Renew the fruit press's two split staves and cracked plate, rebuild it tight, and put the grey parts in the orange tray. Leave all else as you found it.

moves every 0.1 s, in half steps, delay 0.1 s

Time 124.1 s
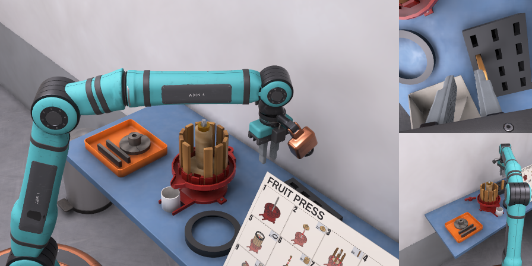C536 R552743546499600501584500554025

R543566480498494499500
R517538492
R504516498
hold
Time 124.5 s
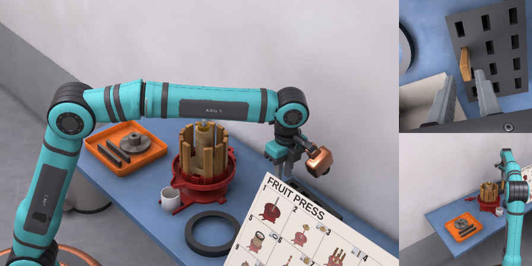C536 R558752543500600500583500556025

hold
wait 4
R498496503
hold
hold
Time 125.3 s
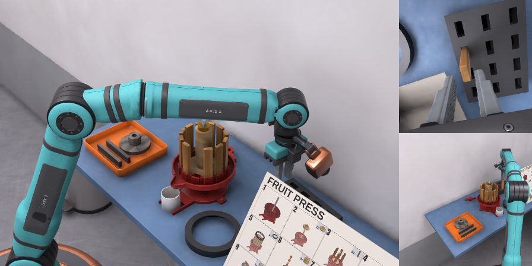C536 R558752543500600500583500556025

hold
R496520502
R496542502
R497550501
R497542501
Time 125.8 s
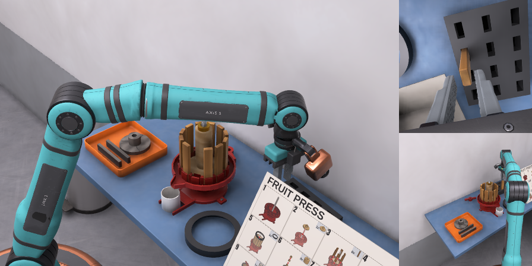C536 R557757544500600500583500556025

R497522501
hold
R497498501
R497498501500500500475
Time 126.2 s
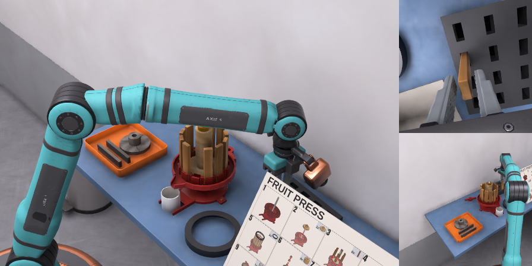C536 R557762544500600500583500556025

hold
hold
hold
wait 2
R497472501
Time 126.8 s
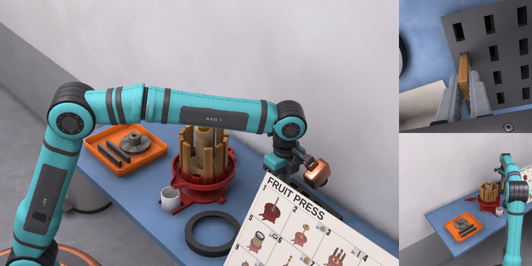C536 R557762543500600500583500556011

R497446501
R496414502501498498500
R492396504500492500500
R476380508500482500500
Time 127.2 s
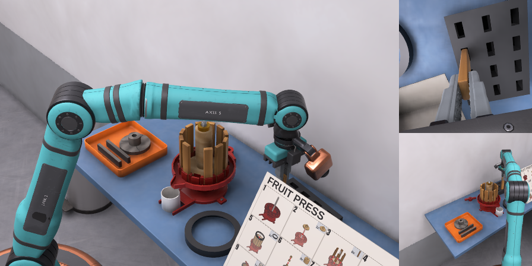C536 R557749544500600500582500557011

R455374515500470500500
R429376522500458500500
R409386528500450500500
R394402531500448500500
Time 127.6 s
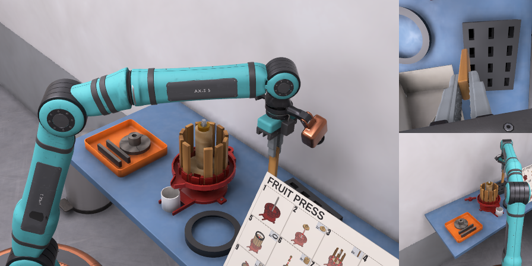C536 R546727547500600500566500576011

R387416534500448500500
R379428538500452500500
R374436539500460500500
R368444539501474502500
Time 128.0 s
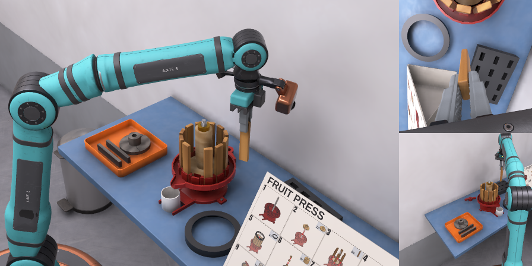C536 R525713554500600500539500592011

R369454540501486502500
R379468537
R397484533500498500500
R430502523
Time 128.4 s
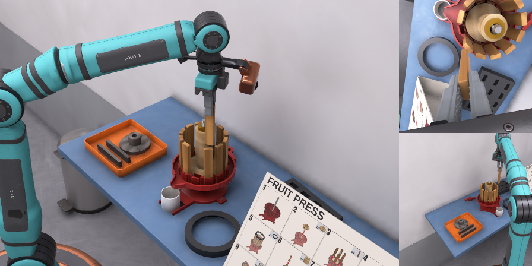C536 R502707560500600500533500594011

R462514511
R485514505
hold
R496498499
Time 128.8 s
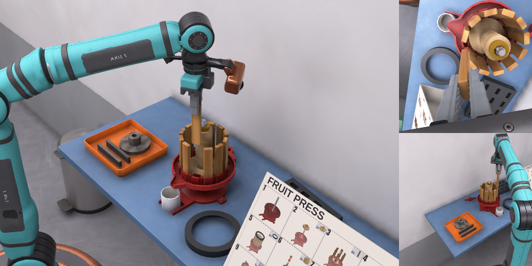C536 R498709562500600500533500594011

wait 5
R497498499
hold
hold
R497520499
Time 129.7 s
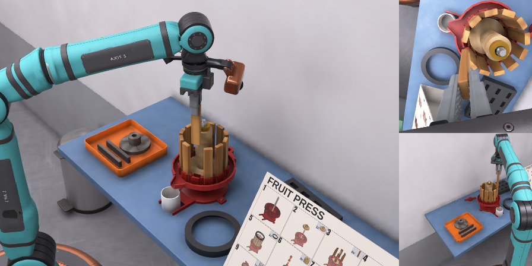C536 R498709562500600500533500594011

R497546499
R497574499
R498588501
R498596501
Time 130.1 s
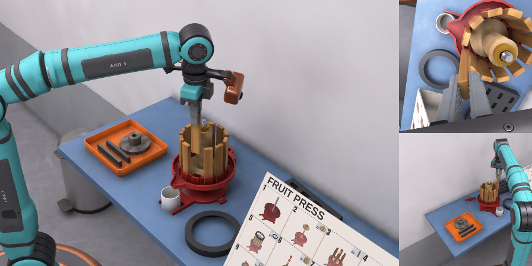C536 R498721562500600500533500594011

R498594501
R498576501
R498556501
R498542501
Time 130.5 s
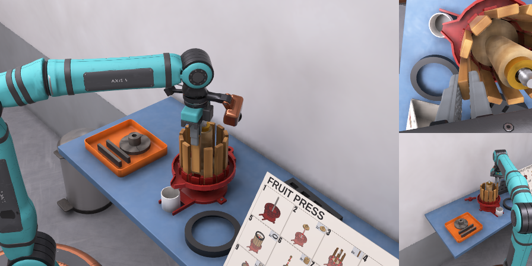C536 R498736562500600500533500594011

R497538499
R497536499
R497534499
R498522501
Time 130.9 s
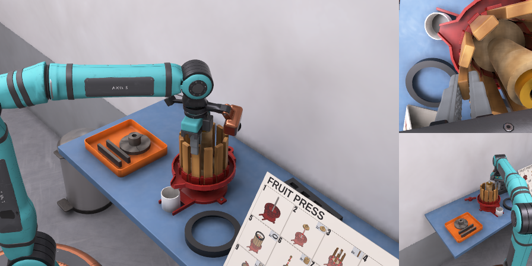C536 R498744562500600500533500594011

hold
hold
hold
R498498501502500499514
hold
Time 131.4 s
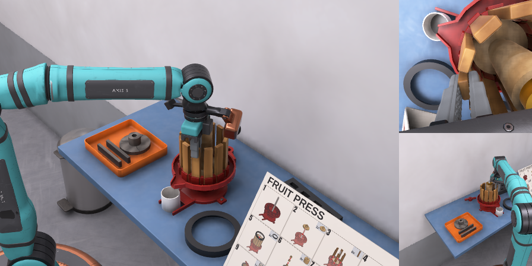C536 R498745562500600500533500594011

hold
hold
hold
hold
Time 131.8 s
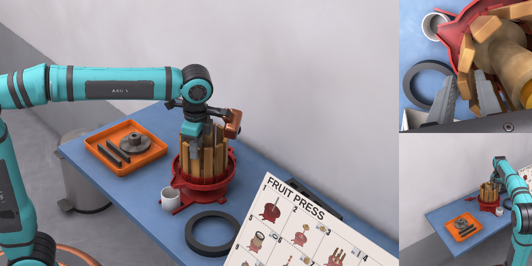C536 R498745562500600501533499594025

hold
hold
hold
hold
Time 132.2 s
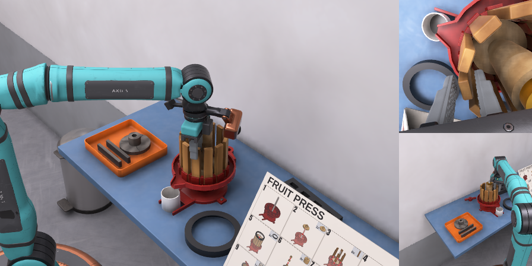C536 R498745562500600501533499594025

R497474499
R497448499
R499428496
R501428491498498501500
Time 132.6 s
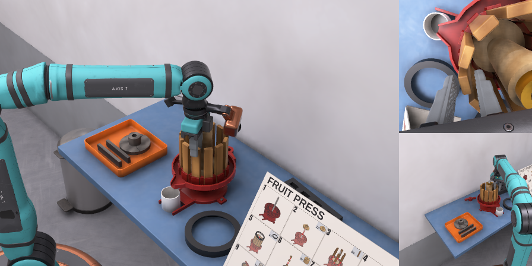C536 R498740562500600501533499594025

R507450472498494501500
R514482449500490500500
R524524420500482500500
R530560402500474500500
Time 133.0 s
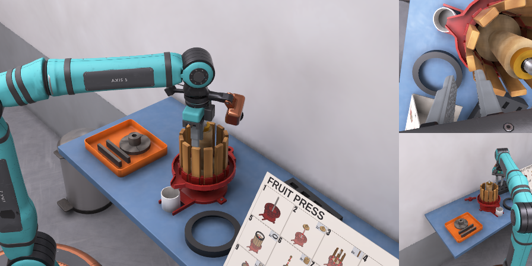C536 R500732555500600500529500596025

R531588398500466500500
R531604402500462500500
R526616414498460500500
R522624425498460498540
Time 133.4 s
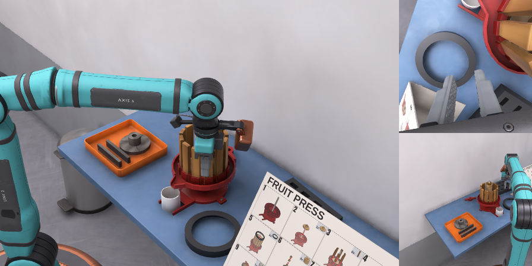C536 R506749537500600501508499600025

R515628441498464498540
R511624456500470498540
R506606476500478500532
R501578488500486500500
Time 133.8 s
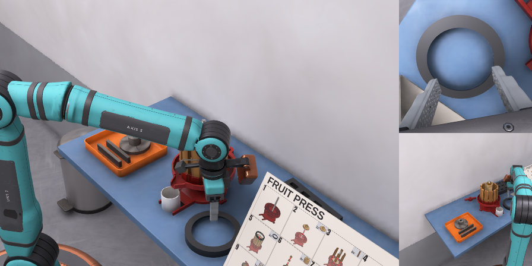C536 R509773527500600501486499599084

R498540498
R498514500
hold
hold
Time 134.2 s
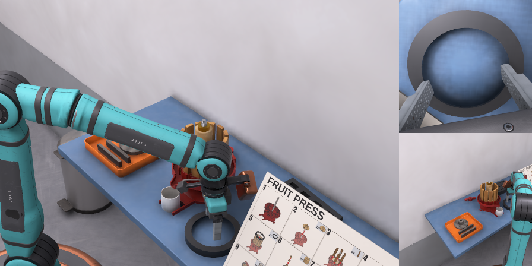C536 R509780526500600500481499598088

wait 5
R497508504
R497518504498500500500
R497524504
R498520502
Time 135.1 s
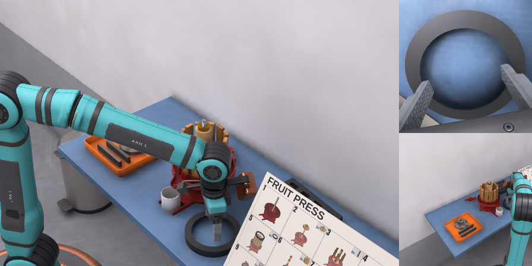C536 R509783526500600500481500598088

R498512502
R498504500500500500515
hold
hold
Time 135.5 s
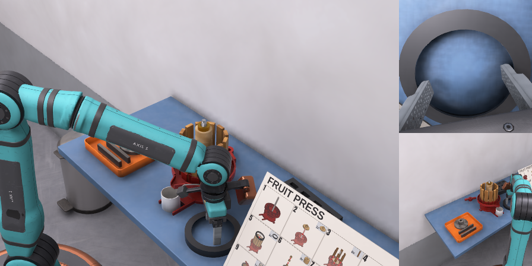C536 R509785526500600500482500598101

hold
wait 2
R498472502
R498444502500498498500
R496404501500490498500
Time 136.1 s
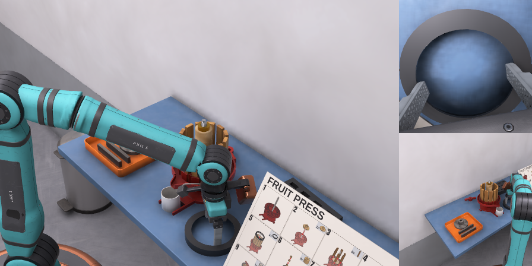C536 R509781526500600500481500598100

R496376501500482500500
R495358503500472500500
R496352509500466500500
R494352521500458500500
